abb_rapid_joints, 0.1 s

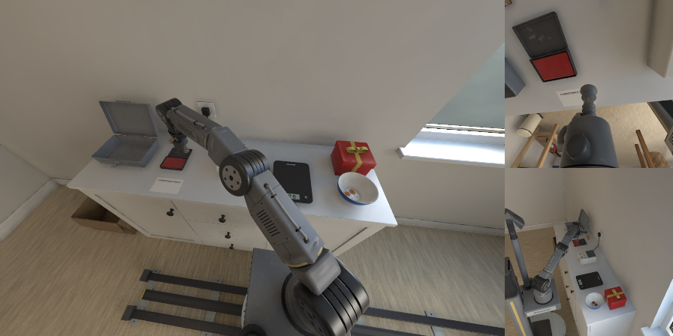R joints -42 61 25 35 -22 82 56, 494 515 120, 7 8 -99, 0 -100 -8, 0. Torso joints 377. Base. Head 8 50. Camera 17 162 628, 64 9 -77, 14 -99 0
MoveAbsJ [-42.5,60.6,24.6,34.6,-22.0,81.5,56.2], vmax, fine, tool0;
g_MoveTo 0.0;
Set_torso [376.8];
Set_base [0.0,0.0,0.0];
Set_head [7.9,50.1];

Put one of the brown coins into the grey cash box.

MoveAbsJ [-42.5,60.8,24.6,34.3,-21.9,81.6,56.1], vmax, fine, tool0;
Set_base [-1.0,62.6,-0.1];
Set_head [7.8,50.1];
